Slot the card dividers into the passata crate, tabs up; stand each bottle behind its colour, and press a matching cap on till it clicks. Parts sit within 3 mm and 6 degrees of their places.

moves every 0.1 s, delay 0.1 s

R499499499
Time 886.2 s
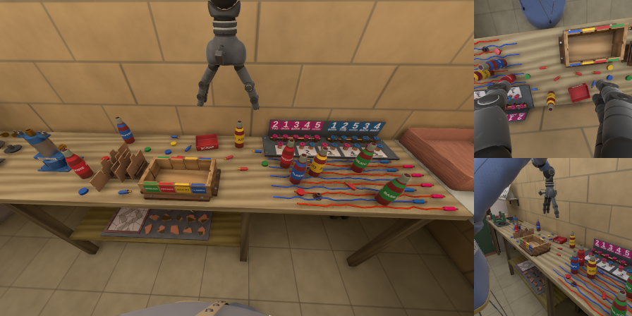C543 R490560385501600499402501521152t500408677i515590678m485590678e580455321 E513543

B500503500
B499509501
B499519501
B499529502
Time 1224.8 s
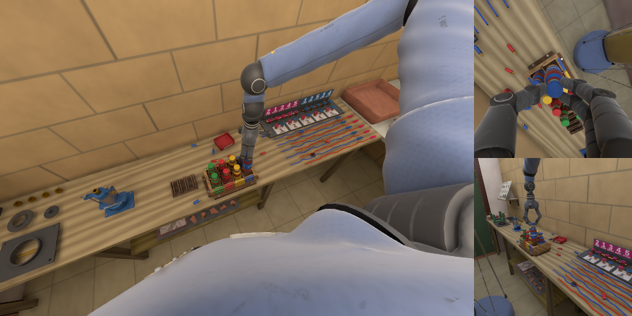C557 R511664366500600498478498402020t500479676i515522677m485521678e606529382 E485557

hold
hold
hold
hold
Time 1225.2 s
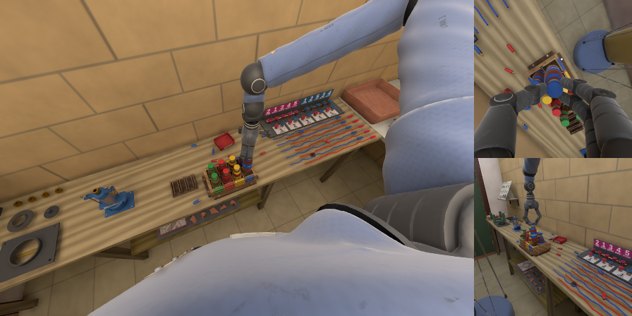C557 R511664366500600498478498402020t500479676i515522677m485521678e606529382 E485557

R499501499
R499505500
R499508500
R498510500
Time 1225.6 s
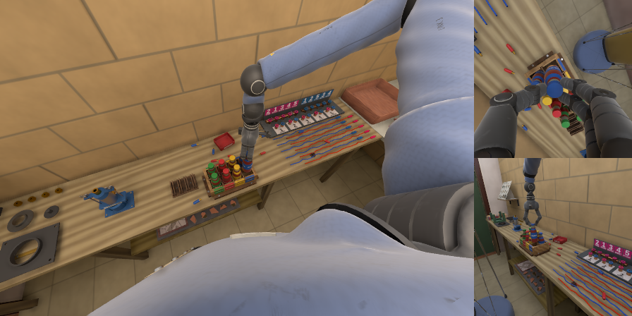C557 R511666367500600498478498402020t500479676i515522677m485521678e606530383 E485557

R499515500
R499520499
R500522498e498516502
R500521499e497514502
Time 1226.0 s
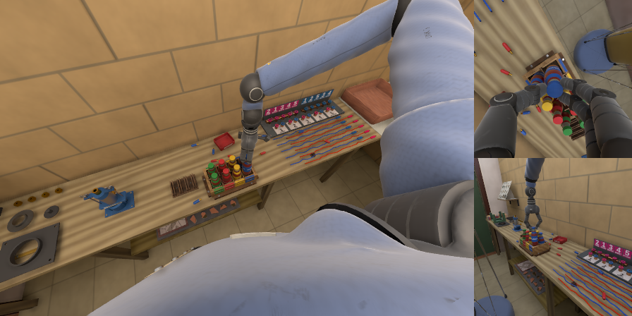C557 R510674367500600497479497402020t500479676i515522677m485521678e604536384 E485557

R499521499
R499521498
R500518498
R499514499
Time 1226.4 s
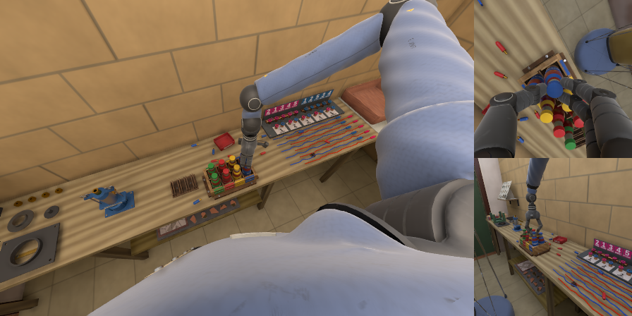C557 R511684367500600497479497402020t500479676i515522677m485521678e602542385 E485557

R499509498
R499505498
R499501499
hold
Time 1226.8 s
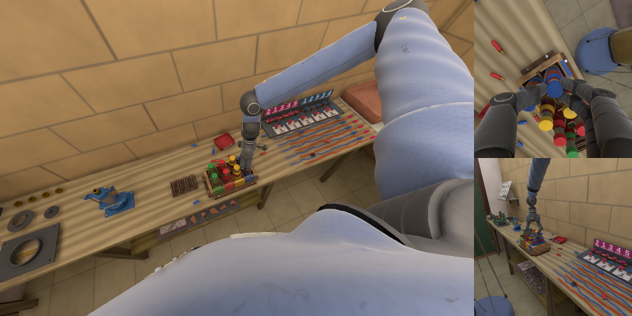C557 R510689367500600498479498402020t500479676i515522677m485521678e602546385 E485557

hold
hold
R500499499t500513495i500489497m500488496
Rt500505499i500496499m500496499
Rt500499500i500501500m500501500
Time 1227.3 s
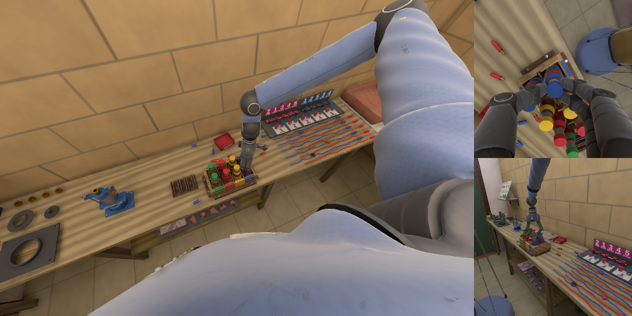C557 R510689367500600498479498402020t500479676i515522678m485521678e602547385 E485557

Rt500498500i500502500m500502500
Rt500497500i500503500m500503500
Rt500496500i500504500m500504500
Rt500495500i500505500m500505500
R499499498
Ri500501500m500502500
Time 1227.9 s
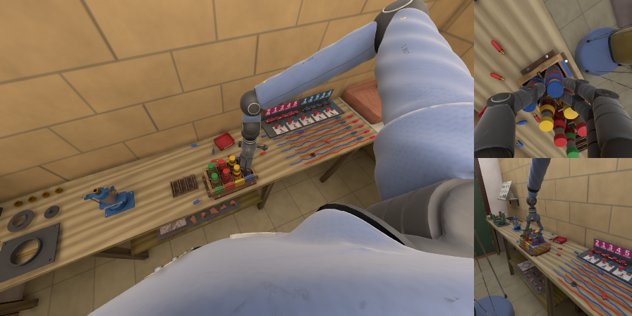C557 R510689367500600498479498402031t500473677i515527678m485526678e602547385 E485557

Rt500499500i500499500
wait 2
R499494499
R499487499
R498477498e503483498
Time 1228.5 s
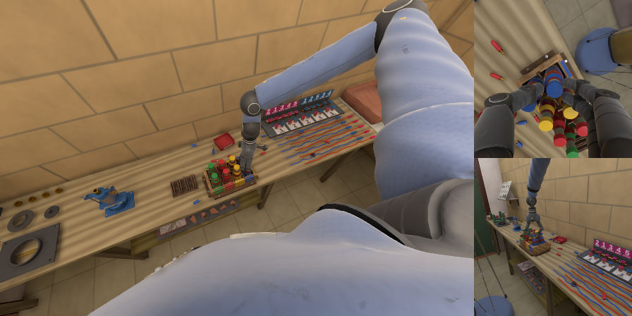C557 R510689367500600498479498402034t500471677i515528678m485528678e602546385 E485557

R495468496
R490464492
R487464490501500499500
R483466488
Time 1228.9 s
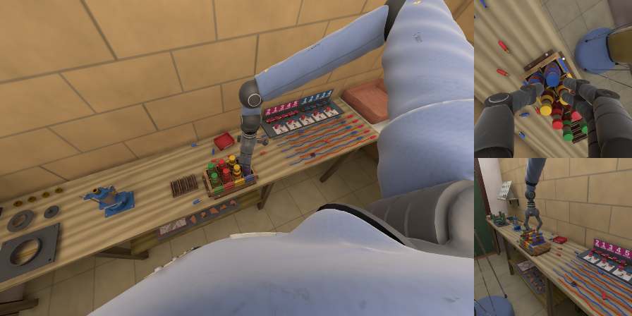C557 R509676366499600498478498402034t500471677i515528678m485528678e602538385 E485557

R481468486e484478503
R480468486
R480468485
R480468485
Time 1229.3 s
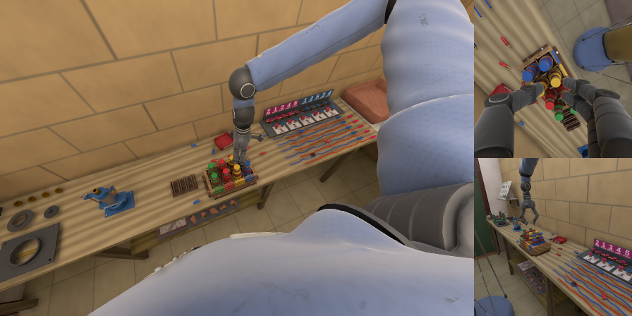C557 R502662361500600499478499402034t500471677i515528678m485528678e595528386 E485557

R481469485500499500500
R482470487501499500500e485479500
R484474488e484480499
R487481491
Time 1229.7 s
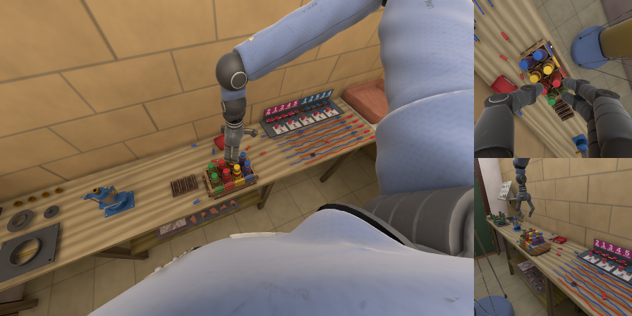C557 R494649355500600500479500402034t500471677i515528678m485528678e586519387 E485557

R493489494
R497494497
hold
hold
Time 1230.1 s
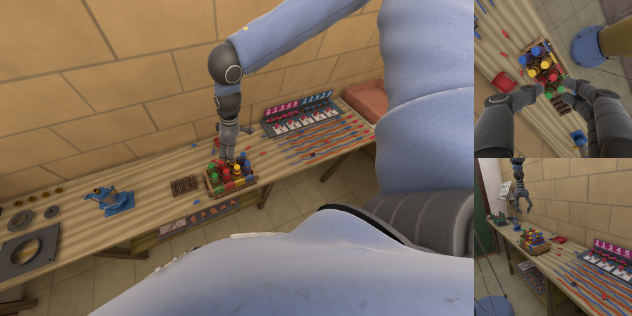C557 R491644353500600500479500402034t500471677i515528678m485528678e583514387 E485557

hold
hold
hold
hold
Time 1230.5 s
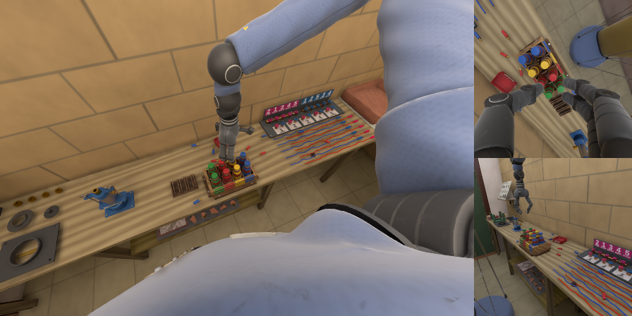C557 R491644353500600500479500402034t500471677i515528678m485528678e583514387 E485557

hold
hold
hold
hold
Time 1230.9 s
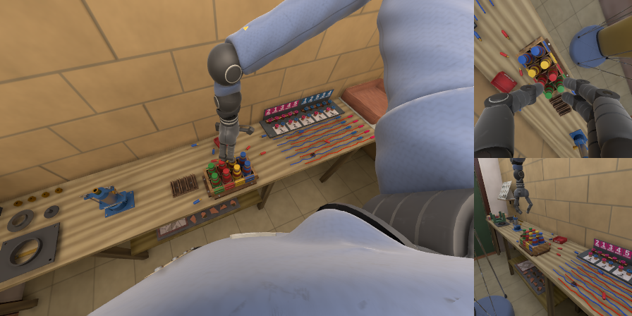C557 R491644353500600500479500402034t500471677i515528678m485528678e583514387 E485557

hold
hold
hold
hold
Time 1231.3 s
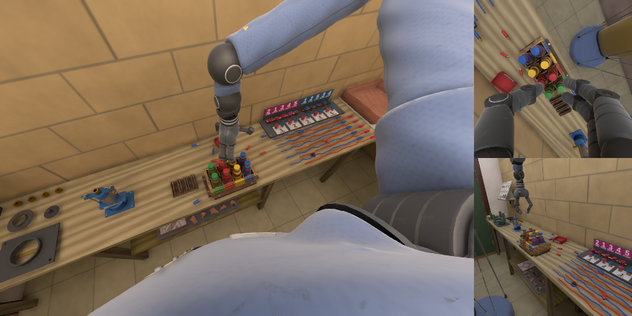C557 R491644353500600500479500402034t500471677i515528678m485528678e583514387 E485557

done
